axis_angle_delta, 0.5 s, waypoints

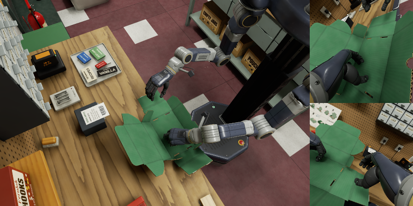R 544 -169 965, 37 28 -89, 92 -1 38, 45, tips 15 17 124, 21 76 126, 4 77 125, -13 77 121, -27 79 110. L 561 47 898, 1 0 -100, -70 71 -1, 46, tips 15 -16 124, 23 -77 126, 6 -78 125, -10 -40 67, -22 -39 59. Base. Camera 859 267 1899, -27 -39 -88, -87 50 5

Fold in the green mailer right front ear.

right position: -7.8 -1.0 -3.6; rotation: -0.14 -0.99 -0.03 9.5; gripper: 4.5; thumb: 0.0 0.1 0.0; index: 0.0 0.0 0.0; middle: 0.0 0.0 0.1; ring: 0.0 -0.1 0.1; little: 0.0 0.0 0.0
left position: -0.2 0.1 -1.1; rotation: 0.27 0.96 0.10 0.2; gripper: 4.4; thumb: 0.1 -0.2 0.1; index: 0.1 -0.2 0.0; middle: 0.0 0.1 0.0; ring: 0.0 0.0 0.0; little: 0.0 0.1 -0.1
base: 0.0 0.0 0.0
